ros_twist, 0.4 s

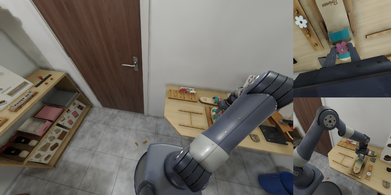R 477 -330 89, 0 0 -100, 1 100 0, 36. Base. Camera 15 165 760, 60 11 -79, 17 -99 0

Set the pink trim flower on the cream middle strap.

twist: {linear: {x: 0.000, y: -0.002, z: 0.002}, angular: {x: 0.02, y: 0.00, z: 0.00}}
gripper: {position: 0.046}
cmd_vel: {linear: {x: 0.000, y: 0.000}, angular: {z: 0.000}}
